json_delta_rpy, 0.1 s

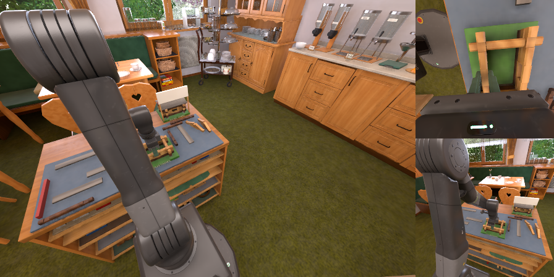R 447 -72 837, 0 0 -100, 100 -1 0, 15. Base. Camera -100 -44 1402, 61 -38 -70, -53 -85 0

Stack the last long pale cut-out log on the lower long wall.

{"arm": {"rotation": {"roll": 0.1, "pitch": 0.2, "yaw": 0.0}, "grip": 0.24}}
